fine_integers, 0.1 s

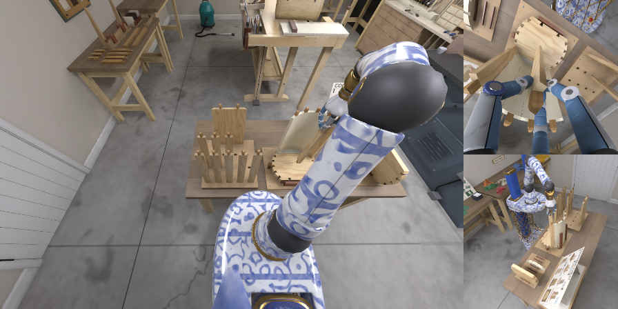R 456 -235 371, 0 3 -100, 2 100 3, 6, tips 0 -21 146, 4 2 147, -6 3 146. Base. Head 0 58. Camera 9 151 861, 53 0 -85, 0 -100 0
45558,-23517,37095,-313,-31358,-506,585,0,-2083,14614,423,245,14671,-633,312,14600,0,0,0,12,10126

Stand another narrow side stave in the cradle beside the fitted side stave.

45874,-29131,37172,2564,-31315,-363,977,0,-551,13891,-1627,-891,13149,1286,-781,13207,0,9,0,17,10126
